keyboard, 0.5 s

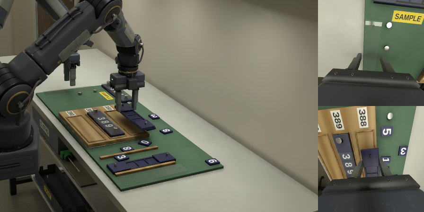R -76 653 1646, 0 100 0, 87 0 49, 48. L -319 671 1945, 0 100 0, 48 0 -88, 57. Base. Camera 726, 2 36 93, 100 -6 0

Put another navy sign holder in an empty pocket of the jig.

R> a28 f9 w29 x10
